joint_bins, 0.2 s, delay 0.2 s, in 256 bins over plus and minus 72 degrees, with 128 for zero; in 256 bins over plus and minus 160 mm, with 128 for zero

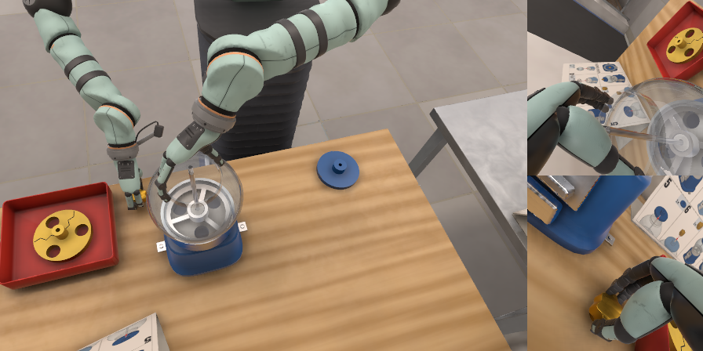R joints 13 52 -38 96 33 -52 64, 438 -331 21, 0 0 -100, 100 -4 0, 29, tips 13 17 105, 18 58 105, 3 58 105. L joints 90 3 -73 51 84 -57 20, 550 -191 280, 19 7 -98, -47 88 -3, 81, tips 13 16 101, 18 -92 103, 4 -91 105. Torso joints 316. Camera 862 -159 825, -48 14 -86, 15 99 8

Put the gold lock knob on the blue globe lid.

128 128 128 128 128 128 128 44 128 128 128 128 128 128 128 128 128 128 127 128 127 128 129 127 253 128 128 128 128 128 128 128 128 128 128
